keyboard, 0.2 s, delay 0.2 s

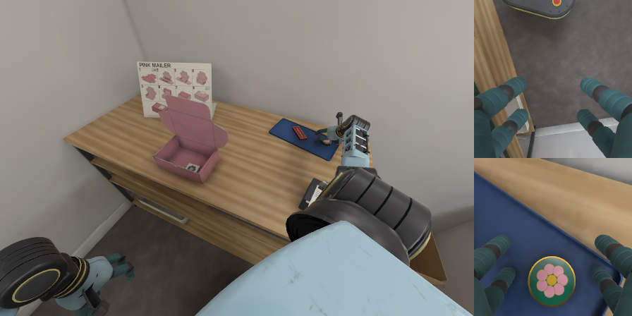R 463 566 654, 3 79 61, 100 0 -5, 81, tips 19 -49 131, 19 48 131, -19 49 131, -19 -49 131. L -305 512 40, 1 100 -1, -58 0 -82, 51, tips 19 34 131, 19 -33 131, -19 -34 131, -19 34 131. Base. Head -41 48. Camera 1395, 0 74 67, 100 0 0

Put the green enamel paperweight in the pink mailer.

R> x28 thumb 0 4 0 index 0 -4 0 middle 0 -3 0 ring 0 3 0
